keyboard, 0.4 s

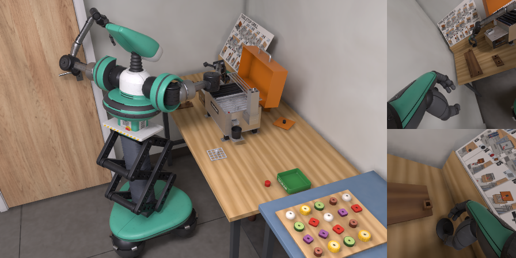R 152 1219 2222, -1 100 0, 43 0 90, 42, tips 15 19 125, 24 76 125, 6 76 125, -10 40 66, -21 39 59. L -491 863 2139, 0 100 0, -81 0 -58, 35, tips 15 -22 124, 24 -72 126, 6 -72 125, -10 -41 66, -22 -39 60. Base. Camera 1265, -2 58 81, 100 4 0

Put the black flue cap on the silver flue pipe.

R> f1 x9 thumb 0 5 0 index 0 -4 0 middle 0 -5 0
